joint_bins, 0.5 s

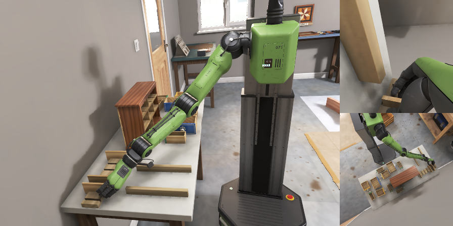R joints 33 33 39 -22 -32, 616 -605 29, 12 -76 -64, 99 15 0, 25, tips 15 27 125, 21 66 126, 4 67 125, -13 68 121. Torso joints 709. Base. Camera 1164 -76 663, -84 -34 -42, -32 94 -11

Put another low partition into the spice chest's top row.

128 128 128 128 128 30 128 134 128 128 121 128 128 123 128 128 123 128 128 128 128 128
